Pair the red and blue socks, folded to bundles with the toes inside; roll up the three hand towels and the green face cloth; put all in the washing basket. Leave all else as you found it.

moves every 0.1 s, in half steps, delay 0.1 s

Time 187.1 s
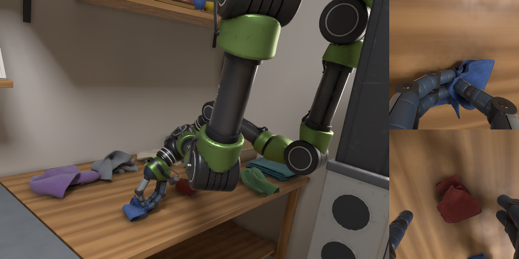C513 R513606560500600500564500423116t500433645i512567647m488567647e591565492 L478621499479598492427479435000t500506642i512493644m488491645e518561430

L464462463520506491500
L460462458521508490500
L455470452514510490500
L446482447506514490500
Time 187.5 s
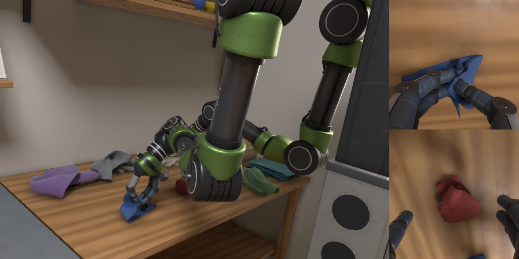C513 R513606560500600500564500423116t500433645i512567647m488567647e591565492 L472615493485599504424491436000t500506642i512493644m488491645e519564421

L440494445502516489500
L440502445499516490500
L444512450495516490500
L450522456492516490500
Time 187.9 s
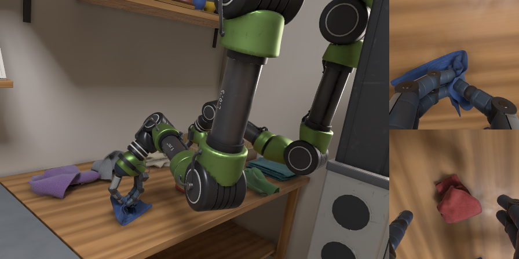C513 R513606560500600500564500423116t500433645i512567647m488567647e590565492 L462615484493600506418497443000t500506642i512493644m488491645e519565414

L455532462491518492500
L459536467491516492500
L468532472493514496500
L475528479497510498500
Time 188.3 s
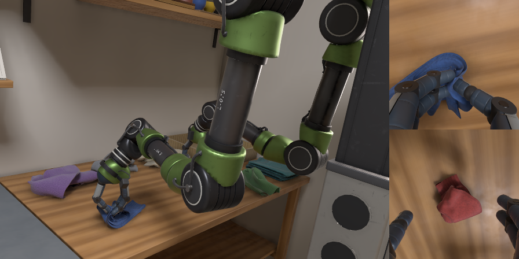C513 R513606560500600500564500423116t500433645i512567647m488567647e591565492 L454620478499600501412500452000t500506642i512493645m488491645e518565413

L482522484
L487520487500506500500t500484492i500513494m500515494
L489512491t500487494i500511495m500512495
L494508494t500489495i500510496m500511496
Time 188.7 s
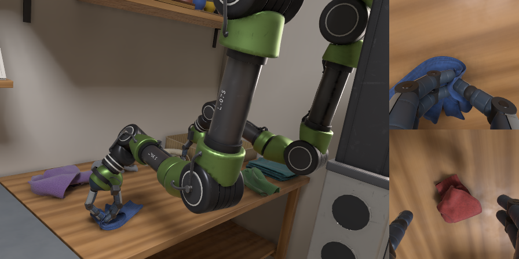C513 R513606560500600500564500423116t500433645i512567647m488567647e591565492 L451624475500600500410500456000t500506642i512493645m488491645e517565413

L498502496t500493497i500506497m500508497
Lt500502501i500499500m500500499
L499500497t500508503i500494502m500495501
L498500496t500509503i500493502m500494502
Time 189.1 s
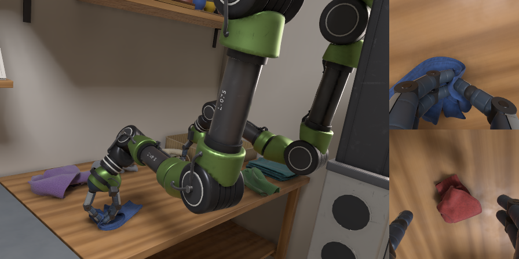C513 R513606560500600500564500423116t500433645i512567647m488567647e591565492 L450624475500600500410500456000t500508643i512491645m488490645e517565413

Lt500509503i500493502m500494502
Lt500506501i500495501m500492502
Lt500503500i500497500m500492501
hold
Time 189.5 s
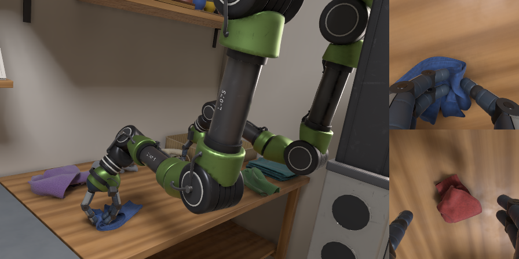C513 R513606560500600500564500423116t500433645i512567647m488567647e590565492 L449624475500600500410500456014t500517646i512485647m488487646e517565413

Lm500494501
Lt500502500i500497500m500492502
L501500498
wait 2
L501500498t500503500i500498500m500493501
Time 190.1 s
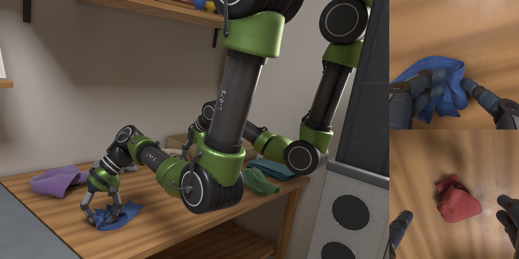C513 R513606560500600500564500423116t500433645i512567647m488567647e590565492 L449624474500600500410500456022t500520646i512481647m488480647e517565413

L501498498
L499494497t500503500i500497500m500492501
L499484497
L501472498t500502500i500497500m500494500
L503462499t500502500
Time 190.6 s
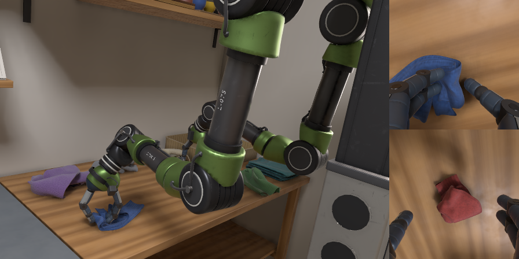C513 R513606560500600500564500423116t500433645i512567647m488567647e591565492 L449623474500600500410500456030t500523646i512478647m488474647e517565413

L508456503m500501500
L519454512502494504500m500504500
L532456520506486506500m500505500
L541456529507482507500
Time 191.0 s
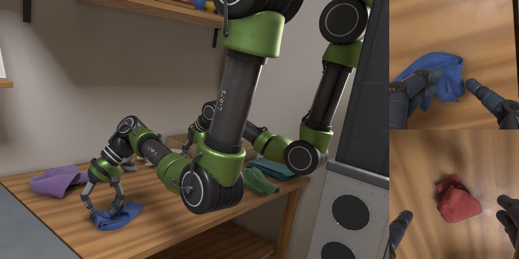C513 R513606560500600500564500423116t500433645i512567647m488567647e591565492 L450616475499600501410499456033t500525646i512476647m488473647e517565413

L544458528507480507500
L532470520
hold
L505494503502498501500
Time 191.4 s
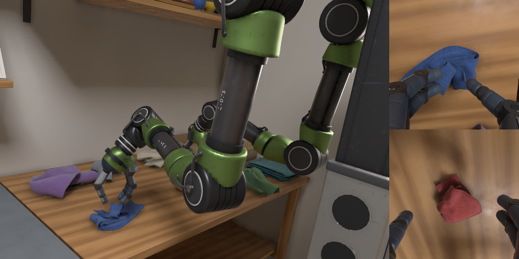C513 R513606560500600500564500423116t500433645i512567647m488567647e591565492 L457610480494600504416498446032t500525646i512476647m488476647e518565413

hold
hold
L501500498
L500500500498506499500t500501500i500499500m500499500
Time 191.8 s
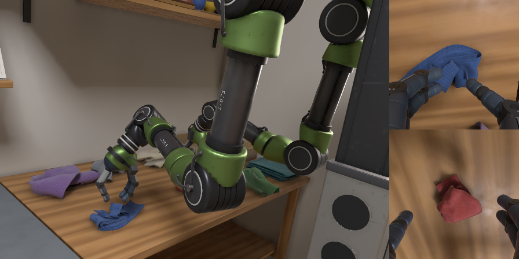C513 R513606560500600500564500423116t500433645i512567647m488567647e590565492 L457609480494600505416497446032t500525646i512476647m488476647e518565413

L495502504497518498500
L489502510495528497500t500502500i500498500m500498500
L486502510496534495500
L487502513496536495500t500502500i500498500
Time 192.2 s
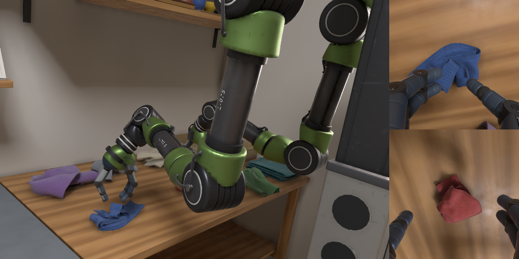C513 R513606560500600500564500423116t500433645i512567647m488567647e591565492 L456610481496600503411498455034t500526646i512475647m488475647e518565413

L487502513496536495500
L487502513495536497500t500502500i500498500m500498500
L488502511497536498500
L489502510497530498500
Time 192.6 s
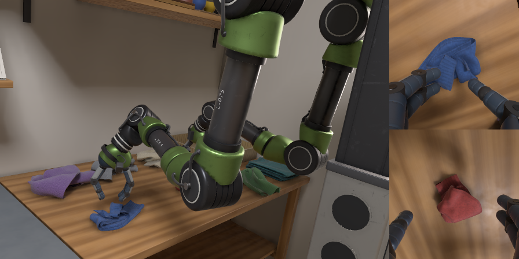C513 R513606560500600500564500423116t500433645i512567647m488567647e591565492 L454610484499600501403500476038t500528646i512473647m488473647e517564415

hold
L497500501500508500500
hold
hold
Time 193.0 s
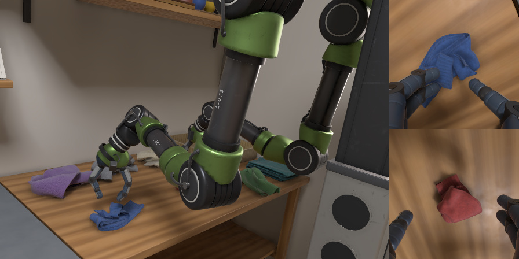C513 R513606560500600500564500423116t500433645i512567647m488567647e591565492 L453611485500600500401500486040t500529646i512472647m488472647e516564415

hold
L502508501500498500500t500497499i500503499m500503499
L502518504t500492498i500506498m500506498
L503524507500496500500t500498499i500502499m500502499
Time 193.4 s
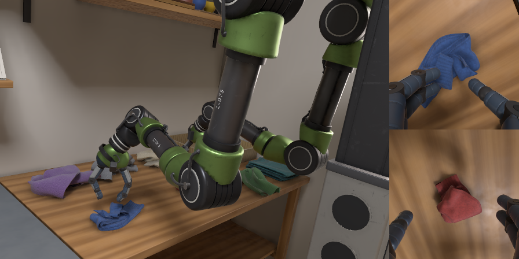C513 R513606560500600500564500423116t500433645i512567647m488567647e591565492 L453611485500600500401500486039t500528646i512473647m488473647e516564415

L503526507t500492498i500507499m500507499
L502526508502496501500t500499501i500501501m500502501
L503526507502496501500t500497501i500503501m500503501
L501526506t500498500i500502500m500502500
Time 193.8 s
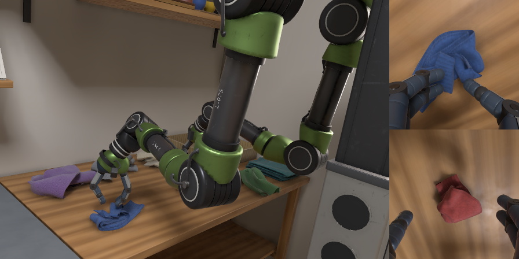C513 R513606560500600500564500423116t500433645i512567647m488567647e591565492 L453616486500600500401500484026t500522645i512478646m488478646e516564416

L502526501t500487496i500511497m500510497
L500526500t500498499i500502499m500502499
L501524498t500494499i500505499m500505499
L503516499t500504502i500498501m500498501
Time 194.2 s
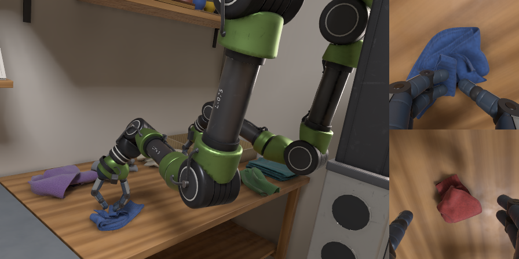C513 R513606560500600500564500423116t500433645i512567647m488567647e591565492 L453620487500600500401500483013t500514643i512484645m488484645e516564416

Lt500497500i500502500m500502500
L506502499t500503501i500498501m500498501
Lt500495499i500503500m500503500
L506500499t500500501i500500501m500500501
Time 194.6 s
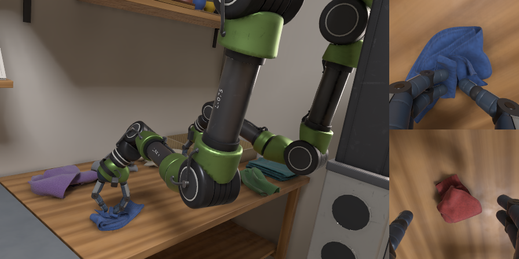C513 R513606560500600500564500423116t500433645i512567647m488567647e591565492 L453623487500600500401500483015t500516644i512484645m488484645e516564416

Lt500498500i500501500m500501500
L506498499t500491497i500508498m500508498
Lt500498501i500503501m500503501
L506498499t500499502i500502501m500502501
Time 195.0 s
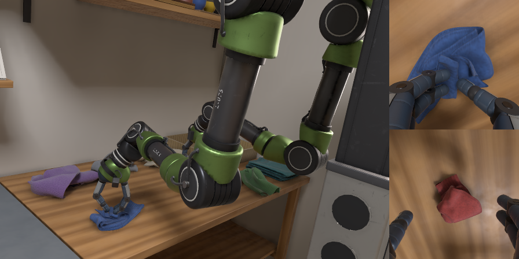C513 R513606560500600500564500423116t500433645i512567647m488567647e591565492 L454623487500600500401500483004t500510643i512488645m488488645e516564416

Lt500501503i500502502m500502502
L506500499t500497501i500504501m500504501
Lt500495500i500505500m500505500
L504498500t500494500i500506500m500506500
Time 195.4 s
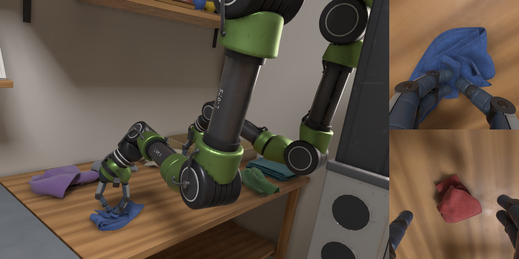C513 R513606560500600500564500423116t500433645i512567647m488567647e591565492 L455623487500600500401500483001t500509646i512491647m488491647e516564416

L503498499t500495500i500506500m500506500
Lt500495500i500506500m500506500
Lt500496498i500504498m500504498
Lt500485492i500512494m500512494
Lt500476486i500519490m500519490
Lt500474483i500521488m500521488
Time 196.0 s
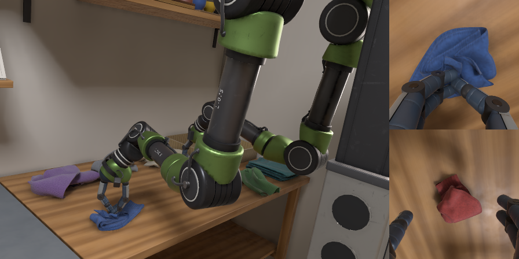C513 R513606560500600500564500423116t500433645i512567647m488567647e591565492 L455622487500600500401500483000t500504645i512497647m488497647e516564416

Lm500520489
Lt500477485
hold
L502494501500494500500
L505486503502484501500
L507478507503476502500
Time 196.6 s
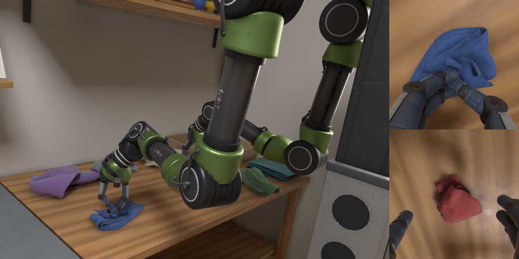C513 R513606560500600500564500423116t500433645i512567647m488567647e591565492 L455622487500600500402500482000t500500644i512498646m488499646e516564416

L509474508505472503500
L509474508504470505500
L510476511502468504500
L512480515505468503500
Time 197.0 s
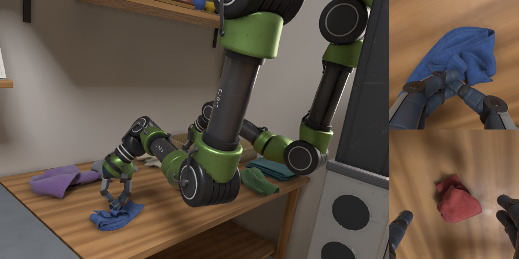C513 R513606560500600500564500423116t500433645i512567647m488567647e591565492 L456619489498600503406499467000t500500644i512498646m488499646e516564418

L516486520507466504500
L520490525508464505500
L522494528508462505500
L523496531511462505500
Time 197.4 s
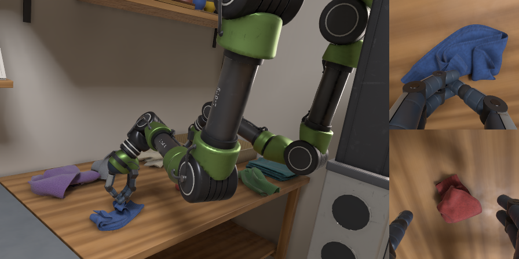C513 R513606560500600500564500423116t500433645i512567647m488567647e591565492 L458616492494600505414498448000t500500644i512498646m488499646e515563421

L524496532511462505500
L520498527510468504500
hold
hold
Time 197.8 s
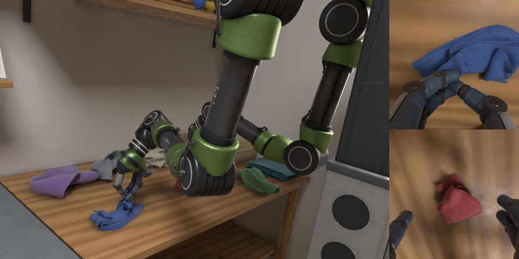C513 R513606560500600500564500423116t500433645i512567647m488567647e591565492 L462615498489599510428499431000t500499643i512499646m488499646e514562425

hold
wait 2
L501498498
L499498497i500519490
L489494484498506499500t500486491i500512493m500512493
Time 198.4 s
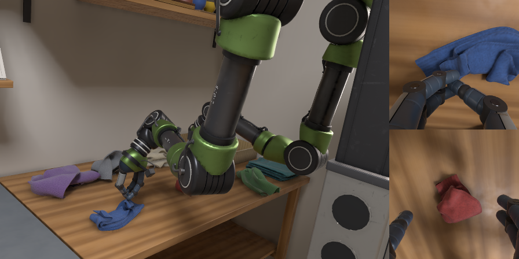C513 R513606560500600500564500423116t500433645i512567647m488567647e591565492 L463615499489599510430500428000t500499643i512499646m488499646e514562426

L480490468495512497500t500498498i500503498m500503498
L471488456493516496500t500514502i500488501m500488501
L469488452493518496500t500508502i500495501m500495501
L469490452493520496500t500514502i500488501m500488501
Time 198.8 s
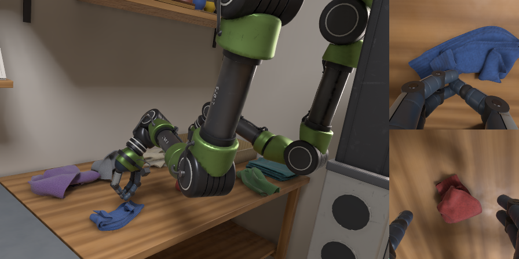C513 R513606560500600500564500423116t500433645i512567647m488567647e591565492 L460615496491599509427499431000t500502644i512497646m488498646e514563424

L471492453492518495500t500505501i500496500m500495500
L471498456493516496500t500510500i500490500m500490500
L474506455493512496500t500503500i500497500m500497500
L475512458493510496500t500507500i500493500m500493500
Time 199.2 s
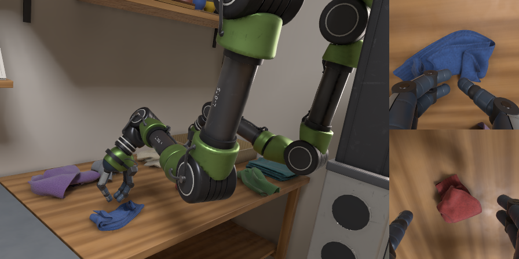C513 R513606560500600500564500423116t500433645i512567647m488567647e591565492 L454613487495600505419499441010t500514646i512487646m488487647e514563420

L476514459493510496500t500503500i500496500m500496500
L476518459494510494500t500505500i500494500m500494500
L478518460496510495500
L485512471
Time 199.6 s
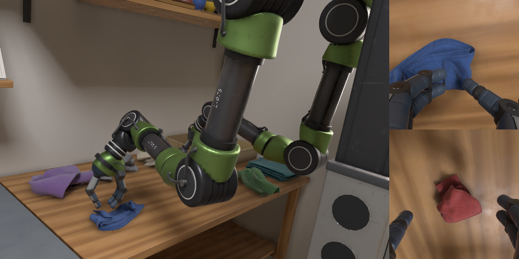C513 R513606560500600500564500423116t500433645i512567647m488567647e591565492 L450616480499600502416500446023t500520646i512481647m488481647e514564417

hold
hold
hold
hold
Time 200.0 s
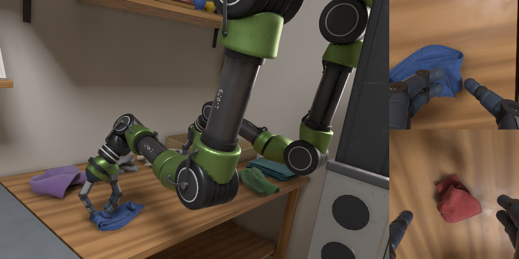C513 R513606560500600500564500423116t500433645i512567647m488567647e591565492 L448617476500600501414500449027t500523646i512478647m488478647e515564416

L501508498500498500500
L501518498498494499500t500501500
L498526499497492501500
L498528499499492502500
L500528500500494500500
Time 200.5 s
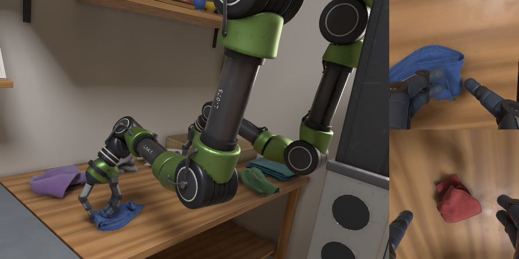C513 R513606560500600500564500423116t500433645i512567647m488567647e591565492 L448620476500600500416500446028t500523646i512478647m488478647e514564416

L500526500500494500500
hold
L501508498
L501502498
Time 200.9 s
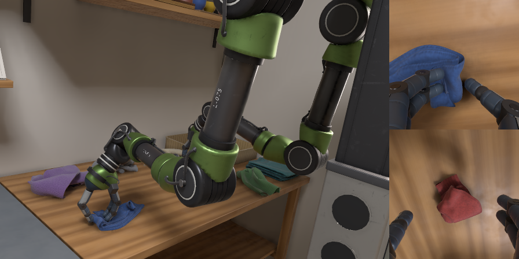C513 R513606560500600500564500423116t500433645i512567647m488567647e591565492 L448624476500600499418500443028t500523646i512478647m488478647e514564417

Lm500499500
Li500499500
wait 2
L501502498
L501504498
Lm500499501
hold
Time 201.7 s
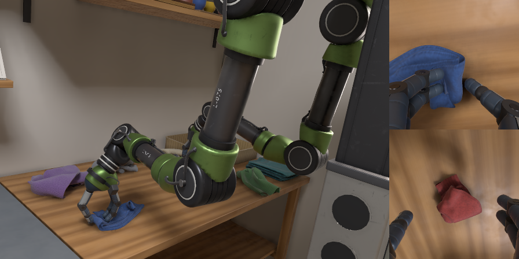C513 R513606560500600500564500423116t500433645i512567647m488567647e591565492 L448625476500600500418500443028t500523646i512478646m488478646e514564417

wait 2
L501504498
Lt500497499i500501500m500501500
L503504499t500494498i500503499m500504499
L504504500t500498500i500501500m500501500
L504504500t500495498i500504499m500504499
L504502500t500499501i500501501m500501501
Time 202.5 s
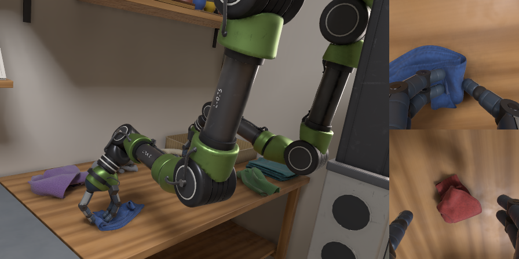C513 R513606560500600500564500423116t500433645i512567647m488567647e590565492 L448625477500600500418500443023t500520645i512480646m488480646e514564417

L504504500t500495499i500503500m500503500
L506504502t500487495i500510497m500510497
L506504502t500477489i500518493m500517494
Lt500479489i500517493m500517494
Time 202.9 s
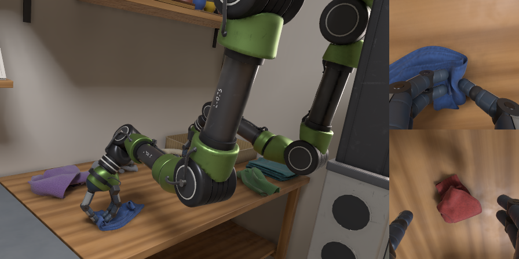C513 R513606560500600500564500423116t500433645i512567647m488567647e590565492 L448625477500600500418500443013t500514643i512484645m488484645e514564417

L504502500t500486494m500513496
L504502500t500487494i500512496m500513496
L506504502
L506504502t500486493i500513495m500513495
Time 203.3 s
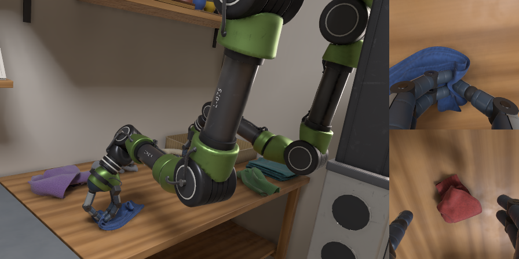C513 R513606560500600500564500423116t500433645i512567647m488567647e590565492 L449626477500600500418500443000t500506641i512491643m488490644e514564418

L506504502t500485493m500513495
L506504502t500484492m500513495
L506504502i500513495
Lm500514495
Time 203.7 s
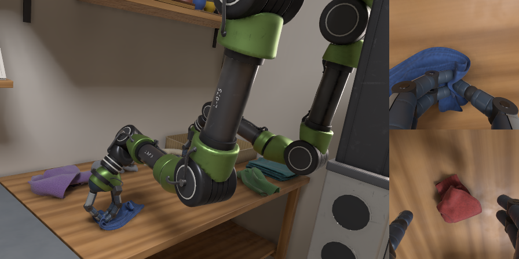C513 R513606560500600500564500423116t500433645i512567647m488567647e590565492 L450626478500600500418500443000t500506641i512491644m488491644e514564418

hold
L503506499i500514494
Lt500483491m500514494
L503504499
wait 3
L506494502498500503500
L510484504496500507500
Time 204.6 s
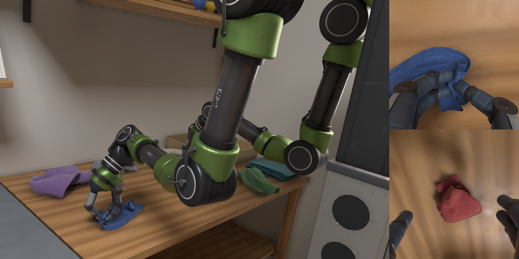C513 R513606560500600500564500423116t500433645i512567647m488567647e590565492 L450626478500600500418500443000t500507641i512492644m488491644e514564418

L513476506495500508500
L516474508494500510500
L520476510492500512500
L526480512489500514500
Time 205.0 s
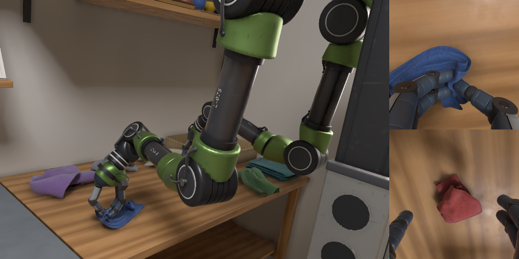C513 R513606560500600500564500423116t500433645i512567647m488567647e591565492 L452622479495600496418493443000t500507642i512492644m488491644e515564418

L530482517486502517500
L531488518485502519500
L533496519488504519500
L533504519490504515500
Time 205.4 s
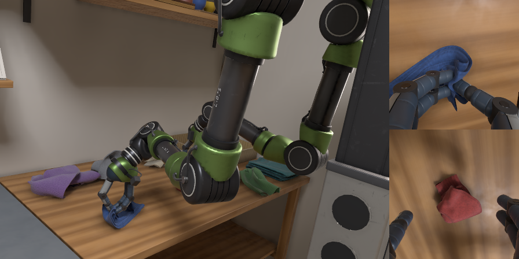C513 R513606560500600500564500423116t500433645i512567647m488567647e591565492 L457619482484598489419481445000t500507642i512492644m488491644e516564419

L531510518491504513500
L528514516491502513500
L523514512
L516514508
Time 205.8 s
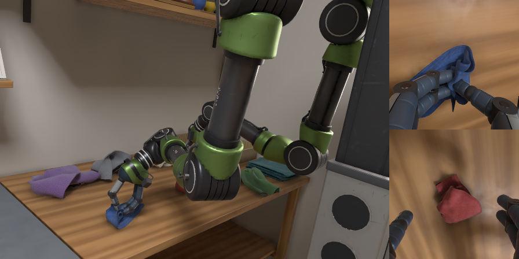C513 R513606560500600500564500423116t500433645i512567647m488567647e591565492 L461621485476596484420472448000t500507642i512492644m488491644e517563422

L511512505
L508510503
hold
hold
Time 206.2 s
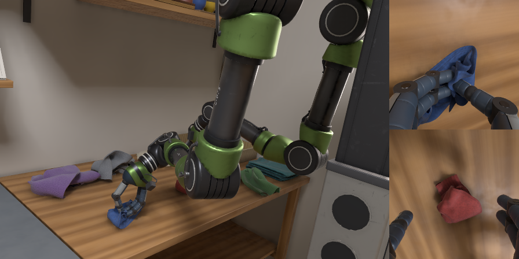C513 R513606560500600500564500423116t500433645i512567647m488567647e591565492 L463623486475595483420469448000t500507642i512492644m488491644e517563423

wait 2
L500498500502500497500t500483491
L502496501505500492500t500486493i500511495m500511495
L502494501509500487500t500489496i500508497m500509497
L503494499510502485500t500491496i500507497m500507497
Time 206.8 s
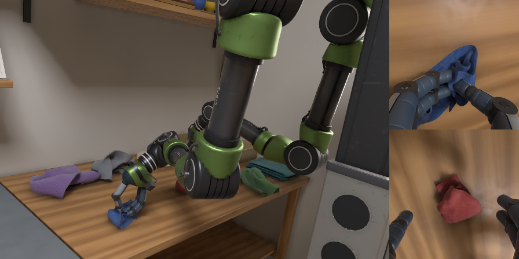C513 R513606560500600500564500423116t500433645i512567647m488567647e591565492 L463623487476596484420471448000t500507642i512492644m488491644e517563423

L503494499511502486500t500495498i500504498m500505498
L503494499510500488500t500504501i500498500m500498500
L503494499509500487500t500510503i500494502m500494502
L504494500510500485500t500511503i500492502m500493502
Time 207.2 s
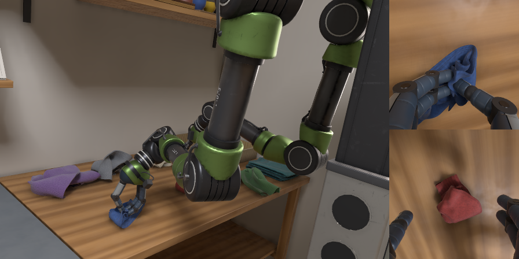C513 R513606560500600500564500423116t500433645i512567647m488567647e591565492 L464623487484598490418481447000t500507642i512491645m488490645e517563421

L505494503510500485500t500511503i500493502m500493502
L508496505510500485500t500506501i500495500m500495500
L509496508510500485500
L511498509511500483500i500497500m500498500
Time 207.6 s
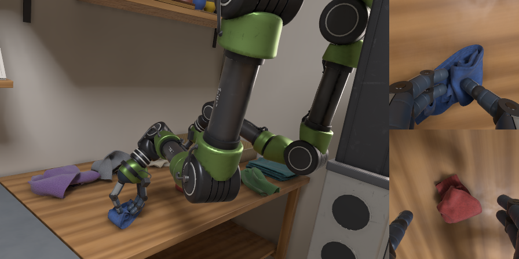C513 R513606560500600500564500423116t500433645i512567647m488567647e591565492 L465622488492600495416491446019t500519646i512483647m488483647e517564420

L511496509512500484500t500501500
L512494508511500486500t500502500i500497500m500498500
L508484505506500490500m500498500
L507476504t500503500i500497500m500497500
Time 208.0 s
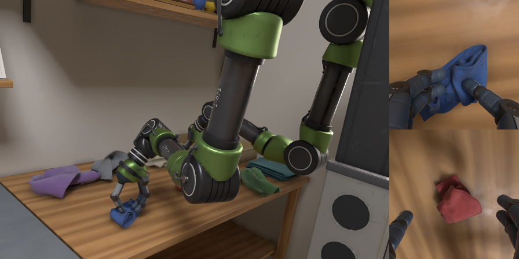C513 R513606560500600500564500423116t500433645i512567647m488567647e591565492 L467621490503600502416504446024t500521646i512480647m488480647e516564419

L503468502t500502500i500498500
L500464500502500501500
L493464496505494508500
L487464491506490516500
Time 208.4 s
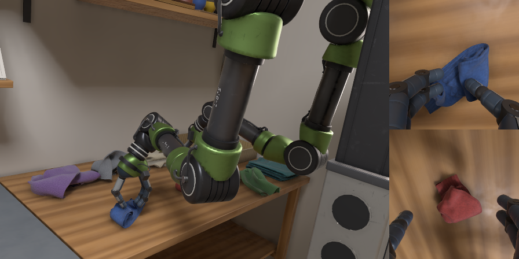C513 R513606560500600500564500423116t500433645i512567647m488567647e591565492 L468617491505600504416506446029t500524646i512478647m488478647e516564420

L481466488509486523500
L480468487508486524500
L487478491505490518500
L493488496
